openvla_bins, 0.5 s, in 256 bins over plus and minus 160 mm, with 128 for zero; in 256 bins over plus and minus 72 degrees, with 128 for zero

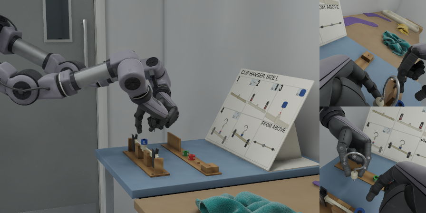R -41 70 1502, -25 84 48, 88 -1 48, 15, tips 15 26 124, 22 67 125, 5 43 74, -11 40 66, -27 38 59. L -12 58 1588, -50 68 -53, -85 -28 44, 3, tips 14 -34 124, 22 -60 126, 5 -45 66, -12 -42 59, -28 -39 53. Base. Camera 1263, 0 -98 -17

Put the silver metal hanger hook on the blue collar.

115 114 75 113 105 83 41 128 128 128 128 128 128 128 128 128 128 128 128 128 128 128 106 139 85 128 128 128 0 128 128 128 128 128 128 128 128 129 128 128 128 128 128 128 128 128 128
